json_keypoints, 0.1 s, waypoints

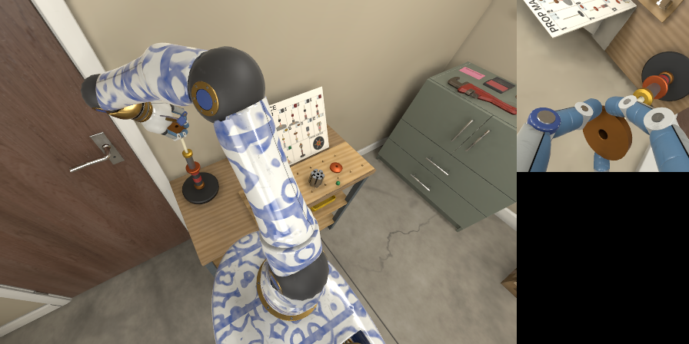R 571 73 380, 27 -51 -82, -10 83 -55, 39, tips 0 -10 147, 11 5 148, -53 29 147. Base. Head -29 54. Camera 4 116 867, 51 -28 -81, -48 -88 0
{"arm": {"points": [538.8, 134.5, 478.4, 573.8, 48.6, 396.7, 568.0, 97.5, 364.2], "thumb": [0.0, -10.0, 146.8], "index": [10.7, 5.2, 147.7], "middle": [-53.2, 29.1, 147.3]}, "base": [0.0, 0.0, 0.000], "head": [-0.499, 0.948]}

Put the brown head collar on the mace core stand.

{"arm": {"points": [536.0, 130.6, 470.8, 576.4, 54.0, 385.0, 569.3, 89.7, 360.8], "thumb": [0.0, -10.1, 145.9], "index": [-1.9, 7.1, 142.4], "middle": [-41.8, 23.6, 147.7]}, "base": [-0.6, -0.5, 0.001], "head": [-0.498, 0.946]}
